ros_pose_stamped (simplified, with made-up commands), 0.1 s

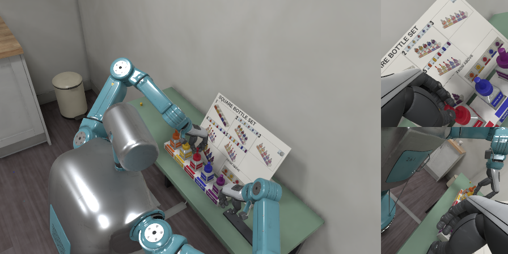R 390 -241 151, 0 1 -100, -3 100 1, 21, tips 15 29 124, 24 65 125, 7 65 126. L 475 51 147, 0 0 -100, -99 17 0, 4, tips 15 -37 123, 24 -55 125, 6 -56 124. Base. Camera -148 -657 1092, 47 58 -66, 81 -59 6
right_pose: {position: {x: 0.3902, y: -0.2415, z: 0.1513}, orientation: {x: -0.015, y: 1.000, z: 0.003, w: 0.000}}
right_gripper: {position: 0.0215}
right_thumb: {thumb_x: 0.0151, thumb_y: 0.0287, thumb_z: 0.1239}
right_index: {index_x: 0.0236, index_y: 0.0651, index_z: 0.1254}
right_middle: {middle_x: 0.0065, middle_y: 0.0653, middle_z: 0.1257}
left_pose: {position: {x: 0.4754, y: 0.0511, z: 0.1471}, orientation: {x: -0.644, y: 0.765, z: 0.000, w: 0.000}}
left_gripper: {position: 0.0037}
left_thumb: {thumb_x: 0.0151, thumb_y: -0.0366, thumb_z: 0.1232}
left_index: {index_x: 0.0237, index_y: -0.0549, index_z: 0.1245}
left_middle: {middle_x: 0.0057, middle_y: -0.0556, middle_z: 0.1244}
base: {forward: 0.0000, left: 0.0000, turn_left: 0.000}

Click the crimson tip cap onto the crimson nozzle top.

right_pose: {position: {x: 0.3902, y: -0.2414, z: 0.1512}, orientation: {x: -0.015, y: 1.000, z: 0.003, w: 0.000}}
right_gripper: {position: 0.0216}
right_thumb: {thumb_x: 0.0152, thumb_y: 0.0293, thumb_z: 0.1239}
left_pose: {position: {x: 0.4763, y: 0.0518, z: 0.1461}, orientation: {x: -0.644, y: 0.765, z: -0.004, w: 0.005}}
left_gripper: {position: 0.0000}
left_thumb: {thumb_x: 0.0161, thumb_y: -0.0458, thumb_z: 0.1203}
left_index: {index_x: 0.0227, index_y: -0.0510, index_z: 0.1233}
left_middle: {middle_x: 0.0064, middle_y: -0.0519, middle_z: 0.1226}
